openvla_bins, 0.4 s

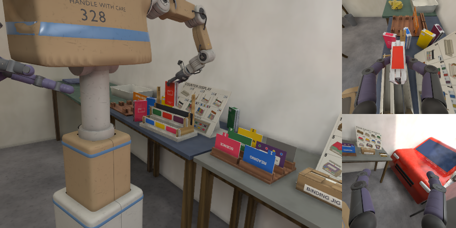R -204 -55 407, 97 25 1, 3 -8 -100, 126, tips 0 -74 146, 0 74 147. L 6 -179 1468, -56 38 74, 75 -15 65, 24, tips 0 19 145, 0 -21 146. Base. Camera 506, 5 -96 -28

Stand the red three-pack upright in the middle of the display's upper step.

129 128 128 128 128 128 255 128 128 128 128 128 128 127 133 115 130 118 129 18 128 128 128 128 128 128 128 128 128
